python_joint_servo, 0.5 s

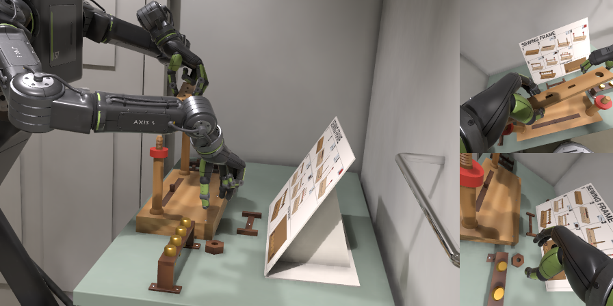R joints 57 48 -64 80 94 -58 -46, 535 -225 124, 1 1 -100, 43 90 1, 60, tips 15 10 124, 24 85 126, 7 84 125, -10 40 66, -22 39 60. L joints 68 36 -62 135 48 -99 98, 402 51 300, 2 -34 -94, -99 -13 3, 31, tips 15 -26 123, 23 -71 125, 6 -71 124, -10 -43 56, -22 -42 51. Torso joints 462. Base. Camera 694 -1436 547, -11 96 -25, 99 13 7
right.servo_j([0.991, 0.843, -1.112, 1.399, 1.649, -1.010, -0.796])
right.gripper.move(0.060)
right.move_thumb(0.015, 0.010, 0.124)
right.move_index(0.024, 0.085, 0.126)
right.move_middle(0.007, 0.084, 0.125)
right.move_ring(-0.010, 0.040, 0.066)
right.move_little(-0.022, 0.039, 0.060)
left.servo_j([1.194, 0.624, -1.085, 2.362, 0.841, -1.731, 1.706])
left.gripper.move(0.031)
left.move_thumb(0.015, -0.026, 0.123)
left.move_index(0.023, -0.071, 0.125)
left.move_middle(0.006, -0.071, 0.124)
left.move_ring(-0.010, -0.043, 0.056)
left.move_little(-0.022, -0.042, 0.051)
torso.move(0.462)
base.move(0.000, 0.000, 0.000)

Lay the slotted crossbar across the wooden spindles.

right.move_little(-0.021, 0.040, 0.059)
left.servo_j([1.106, 0.618, -1.154, 2.386, 0.730, -1.606, 1.633])
left.gripper.move(0.016)
left.move_thumb(0.017, -0.043, 0.118)
left.move_index(0.022, -0.061, 0.122)
left.move_middle(0.005, -0.062, 0.122)
left.move_little(-0.021, -0.041, 0.052)
